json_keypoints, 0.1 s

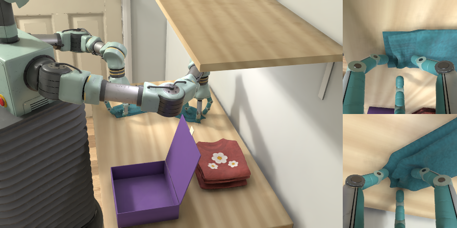R 545 -427 20, 0 0 -100, 76 65 0, 51, tips 0 -33 147, 29 17 147, -29 17 146. L 341 -191 23, -9 -19 -98, 98 14 -12, 51, tips 0 33 147, 29 -17 146, -29 -17 147. Base. Camera -532 -1182 890, 64 53 -56, 66 -75 4
{"right": {"points": [545.4, -427.3, 140.3, 518.5, -450.4, 20.3, 572.4, -403.7, 20.4], "thumb": [0.0, -33.5, 146.9], "index": [29.3, 16.7, 146.9], "middle": [-29.2, 17.1, 146.1]}, "left": {"points": [351.2, -168.3, 140.0, 375.7, -186.5, 18.6, 305.4, -196.2, 26.8], "thumb": [0.0, 33.4, 146.7], "index": [29.2, -16.9, 146.5], "middle": [-29.4, -17.1, 146.8]}, "base": [0.0, 0.0, 0.000]}

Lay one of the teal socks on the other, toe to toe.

{"right": {"points": [545.9, -428.6, 140.5, 519.3, -451.3, 20.4, 572.5, -405.3, 20.6], "thumb": [0.0, -33.2, 147.0], "index": [28.9, 16.3, 147.0], "middle": [-28.6, 16.3, 146.1]}, "left": {"points": [349.2, -167.1, 140.6, 373.1, -185.3, 19.3, 304.1, -194.9, 27.4], "thumb": [0.0, 33.3, 146.9], "index": [28.2, -16.8, 146.5], "middle": [-29.1, -17.2, 146.2]}}
